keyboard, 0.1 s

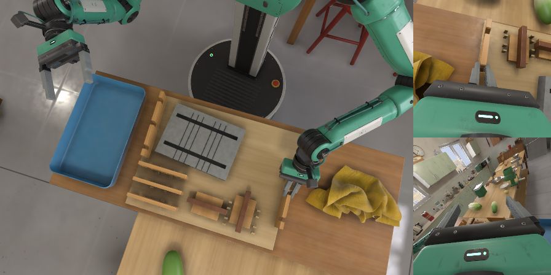R -340 646 275, 25 7 -97, -90 38 -20, 110. L 251 975 37, -19 76 -62, -96 0 29, 12. Camera 1051, -2 97 22, 100 2 0

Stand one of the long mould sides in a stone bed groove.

L> a5 r13 w4 e2 x11
